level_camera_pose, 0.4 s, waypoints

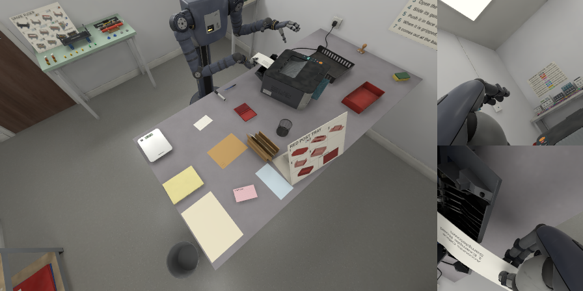R 263 949 1297, 79 0 61, 0 100 -1, 6, tips 15 36 125, 21 56 126, 4 57 126, -12 53 122, -28 60 109. L 486 784 1326, 61 50 -62, -36 87 35, 96, tips 15 13 123, 21 -106 124, 4 -106 126, -12 -107 122, -28 -104 102. Base. Camera 1084, -4 87 49, 100 4 0
R566737574579500561500600499006t500500500i500500500m500500500r500500500l500500500 L621696582561550438464587535096t500500500i500500500m500500500r500500500l500500500 B500500500

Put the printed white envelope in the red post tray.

R565737575579500561500600499000t500510499i500490499m500490499r500494500l500490500 Lt500501500i500500499
